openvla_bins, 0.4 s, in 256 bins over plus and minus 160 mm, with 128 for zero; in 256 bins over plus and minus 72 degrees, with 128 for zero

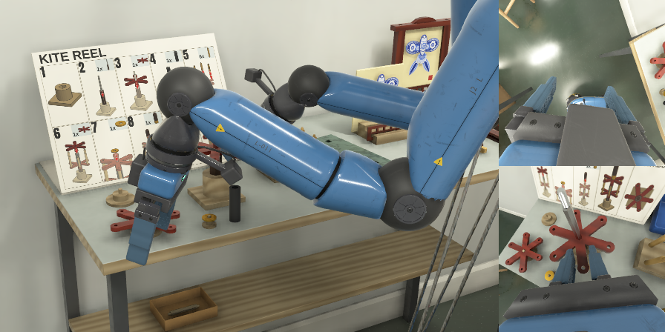R -31 -33 1486, -62 50 61, 52 -33 79, 28. L -143 100 1077, -27 86 43, 19 -39 90, 94. Base. Camera 675, 1 -92 -40

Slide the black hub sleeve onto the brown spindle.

132 124 124 128 128 128 76 128 128 128 128 128 128 255 128 128 128
